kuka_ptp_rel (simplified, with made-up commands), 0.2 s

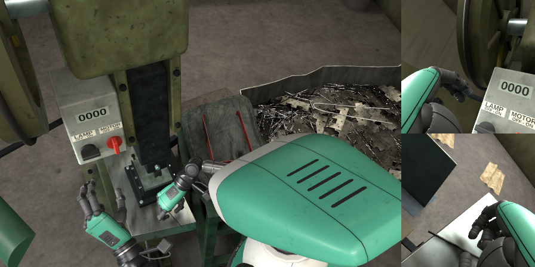R joints 19 30 -28 88 62 -61 -58, 447 -137 -2, 0 0 -100, 31 95 0, 10, tips 18 29 106, 18 65 107, 7 43 74, -10 40 66, -22 39 60. L joints 69 62 -95 137 -63 -72 164, 468 71 423, 73 -69 -1, -51 -53 -68, 58, tips 14 -10 124, 24 -83 125, 6 -83 125, -10 -40 66, -22 -39 60. Torso joints 219. Camera 31 336 1199, 35 -54 -77, -81 -58 3

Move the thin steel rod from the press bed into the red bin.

R: GRIP(10.1)
L: GRIP(58.1)
